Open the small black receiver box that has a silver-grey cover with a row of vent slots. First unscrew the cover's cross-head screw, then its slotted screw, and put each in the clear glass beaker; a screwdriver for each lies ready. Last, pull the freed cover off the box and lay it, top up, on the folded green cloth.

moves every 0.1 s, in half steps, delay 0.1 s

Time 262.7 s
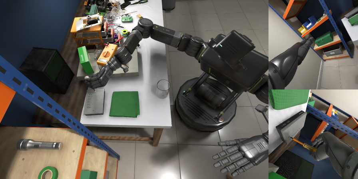C559 R430661364403526501501506400014t515531624i521559625m504561625r488561621l473558610e506656459 L579663275461591484584542534030t556396575i527356597m505346601r482355598l461379588e689660272

hold
Rt505542478
hold
hold
hold
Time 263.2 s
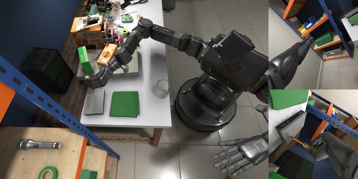C559 R430661364403526501501506400014t516531624i521559625m504561624r488560621l473558610e506656459 L579663275461591484584542534030t556396575i527356597m505346601r482355598l461379588e689660272

R502498501
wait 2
R503498503504500500500
R504500506507500499500
hold
R502498501503500499500
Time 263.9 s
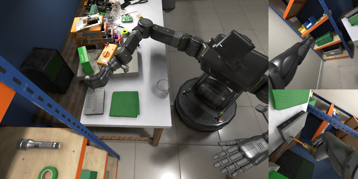C559 R430661365403526502501509400014t516531624i521559625m504561624r488559621l473558610e506656459 L579663275461591484584542534030t556396575i527356597m505346601r482355598l461379588e689660272

R502498501
hold
hold
hold
R502500501
R502504501
